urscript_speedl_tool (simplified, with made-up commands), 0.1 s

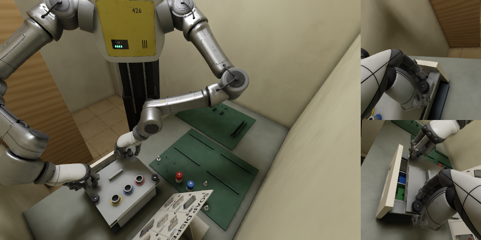R -323 619 297, 0 100 -2, 91 1 42, 33, tips 14 26 134, 25 75 136, 7 75 135, -11 44 70. L -185 620 447, 2 100 1, 99 -2 10, 33, tips 15 -26 134, 25 -76 136, 7 -76 135, -11 -44 70. Base. Camera 752, 4 67 74, 100 -6 0

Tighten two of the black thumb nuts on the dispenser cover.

right: speedl(in_tool([0.000, 0.000, 0.000, 0.02, 0.03, -1.95]), a=5)
right: rq_move(173)
right: set_thumb([0.000, 0.000, 0.000])
right: set_index([0.000, 0.000, 0.000])
right: set_middle([0.000, 0.000, 0.000])
right: set_ring([0.000, 0.000, 0.000])
left: speedl(in_tool([0.000, 0.000, 0.000, 0.03, 0.00, -1.95]), a=5)
left: rq_move(175)
left: set_thumb([0.000, 0.000, 0.000])
left: set_index([0.000, 0.000, 0.000])
left: set_middle([0.000, 0.000, 0.000])
left: set_ring([0.000, 0.000, 0.000])
set_base([0.000, 0.000, 0.00])
